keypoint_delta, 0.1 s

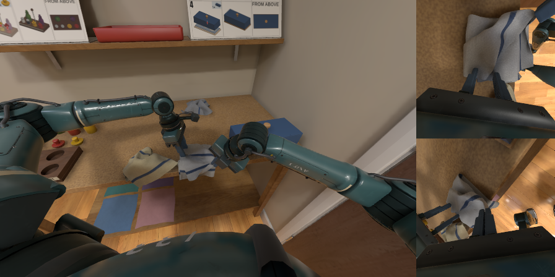R 27 393 315, -37 86 35, 74 50 -46, 2. L -99 405 390, 20 98 0, -7 1 -100, 35. Base. Head 19 41. Camera 477, 0 66 75, 100 0 0

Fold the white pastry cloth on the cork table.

R500500500503502498497498502 L500500499501500510499500490 B500500500
